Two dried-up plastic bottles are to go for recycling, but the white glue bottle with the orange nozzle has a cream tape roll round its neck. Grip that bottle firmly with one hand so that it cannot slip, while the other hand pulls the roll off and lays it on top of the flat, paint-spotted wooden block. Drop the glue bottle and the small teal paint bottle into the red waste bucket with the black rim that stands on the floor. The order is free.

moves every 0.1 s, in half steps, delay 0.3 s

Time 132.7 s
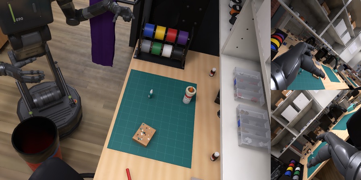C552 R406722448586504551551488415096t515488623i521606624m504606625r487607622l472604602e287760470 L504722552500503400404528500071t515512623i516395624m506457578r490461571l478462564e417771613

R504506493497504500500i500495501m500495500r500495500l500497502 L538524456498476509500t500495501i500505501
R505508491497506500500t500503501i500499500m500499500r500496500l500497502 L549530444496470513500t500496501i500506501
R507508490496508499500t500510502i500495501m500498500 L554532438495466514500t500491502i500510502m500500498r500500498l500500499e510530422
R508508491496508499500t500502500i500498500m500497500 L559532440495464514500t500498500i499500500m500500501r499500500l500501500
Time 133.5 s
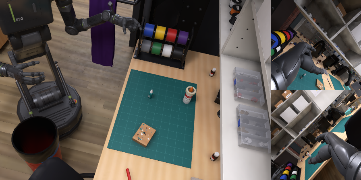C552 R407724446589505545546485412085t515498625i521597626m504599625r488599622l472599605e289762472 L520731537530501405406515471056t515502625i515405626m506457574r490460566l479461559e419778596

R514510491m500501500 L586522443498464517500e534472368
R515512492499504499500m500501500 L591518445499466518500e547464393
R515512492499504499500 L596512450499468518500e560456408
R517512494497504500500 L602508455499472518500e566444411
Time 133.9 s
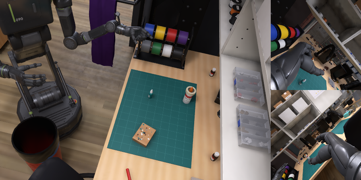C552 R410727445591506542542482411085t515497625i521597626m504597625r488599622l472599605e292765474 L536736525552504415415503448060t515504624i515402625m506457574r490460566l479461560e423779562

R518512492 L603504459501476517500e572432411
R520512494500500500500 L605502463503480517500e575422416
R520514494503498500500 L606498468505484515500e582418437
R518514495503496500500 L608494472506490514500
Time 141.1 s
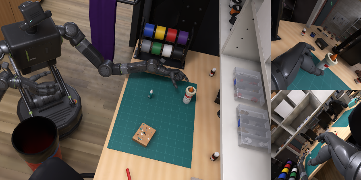C552 R422737442585504552552491415088t515495624i521598625m504598625r488599622l472599605e325804432 L603796501557533425420500440060t515504624i515402625m506457574r490460566l479461560e481805530

hold
hold
hold
hold
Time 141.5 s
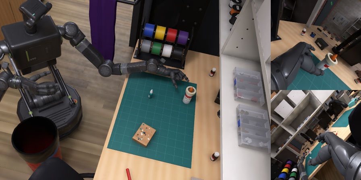C552 R422737442585504552552491415088t515495624i521598625m504598625r488599622l472599605e325804432 L603796501557533425420500440060t515504624i515402625m506457574r490460566l479461560e481805530

hold
hold
L506502484t500497500i501502500
L515508470t500495500i501505500
L522510460t500495500i500505500
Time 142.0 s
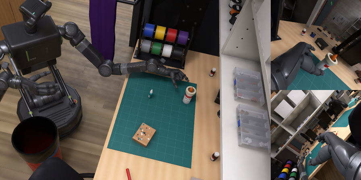C552 R422737442585504552552491415088t515495624i521598625m504598625r488599622l472599605e325804432 L603796501557533425420500440060t515504624i515402625m506457574r490460566l479461560e481805530

L523510462t500495500i500505500
L525510461497500499500t500495500i500505500
L523508462t500495500i500505500
L522506465t500495500i500505500
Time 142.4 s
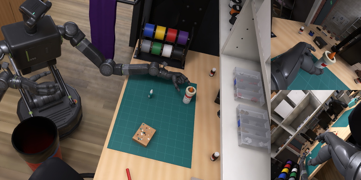C552 R422737442585504552552491415088t515495624i521598625m504598625r488599622l472599605e325804432 L607799495556533425420500440052t516499624i515407625m506457574r490460566l479461560e483801529

L519502468t500495500i500505500
L509498481t500496500i500505500
Lt500496500i500505500
Lt500496500i500505500
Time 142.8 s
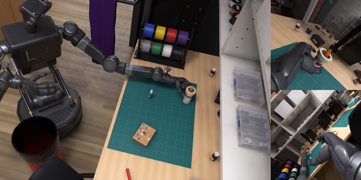C552 R422737442585504552552491415088t515495624i521598625m504598625r488599622l472599605e325804432 L613801487557532424420500440043t515493624i515413625m506457574r490460566l479461560e488790527

Lt500496500i500505500
Li500505500
Lt500497500i500505500
Lt500496500i500505500
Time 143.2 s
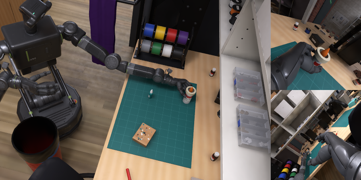C552 R422737442585504552552491415088t515495624i521598625m504598625r488599622l472599605e325804432 L614801485557532424420500440035t515488624i515420625m506457574r490460566l479461560e491784528

Lt500496500i500505500
Lt500496500i499500500
Lt499500500
Lt500494499i501508498m500500499r500500499l500500499
Lt501487498i502516497m500500497r500500497l500500497
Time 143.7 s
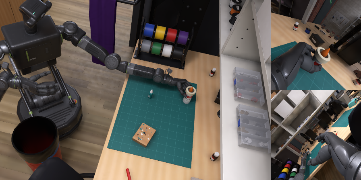C552 R422737442585504552552491415088t515495624i521598625m504598625r488599622l472599605e325804432 L614801485557532424420500440028t515484624i515425626m506457574r490460566l479461560e491785528

Lt501481496i502520495l501500497
Li502518496m500500497r500500497
Lt501481496i502518496m500500497r500500497l501499497
Li502519496m500500497
Lm500500497r500500497
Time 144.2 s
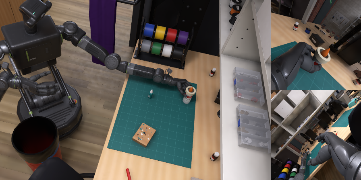C552 R422737442585504552552491415088t515495624i521598625m504598625r488599622l472599605e325804432 L614801485557532424420500440025t515482624i515427625m506457572r490460564l479461558e491785528

Lm500500497r500500497l500500498
hold
L494494500m500500497r500499497l500500498
hold
